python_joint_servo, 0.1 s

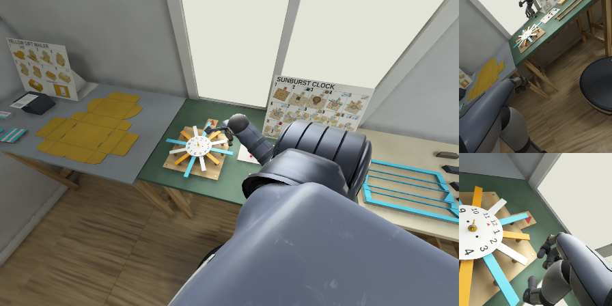R joints -13 21 22 116 6 -77 31, 400 -466 86, 1 0 -100, 75 -67 1, 21, tips 17 22 107, 17 73 108, 6 44 74, -10 40 66, -22 39 60. L joints -46 56 51 122 103 -85 -63, 283 399 232, 0 0 -100, -35 94 0, 96, tips 15 29 113, 21 -122 113, 4 -123 115, -12 -123 111, -29 -118 91. Torso joints 788. Base. Head -54 55. Camera 92 -58 699, 34 -46 -82, -81 -59 0
right.servo_j([-0.235, 0.364, 0.384, 2.027, 0.112, -1.336, 0.548])
right.gripper.move(0.021)
right.move_thumb(0.017, 0.022, 0.107)
right.move_index(0.017, 0.073, 0.108)
right.move_middle(0.006, 0.044, 0.074)
right.move_ring(-0.010, 0.040, 0.066)
right.move_little(-0.022, 0.039, 0.060)
left.servo_j([-0.795, 0.977, 0.886, 2.133, 1.805, -1.489, -1.098])
left.gripper.move(0.096)
left.move_thumb(0.015, 0.029, 0.113)
left.move_index(0.021, -0.122, 0.113)
left.move_middle(0.004, -0.123, 0.115)
left.move_ring(-0.012, -0.123, 0.111)
left.move_little(-0.029, -0.118, 0.091)
torso.move(0.788)
base.move(0.000, 0.000, 0.000)
head.move(-0.939, 0.960)

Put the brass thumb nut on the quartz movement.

right.servo_j([-0.255, 0.270, 0.491, 2.036, -0.061, -1.427, 0.726])
right.gripper.move(0.022)
right.move_middle(0.007, 0.043, 0.074)
right.move_little(-0.021, 0.039, 0.060)
left.move_middle(0.004, -0.123, 0.114)
left.move_little(-0.029, -0.120, 0.090)
head.move(-0.937, 0.959)
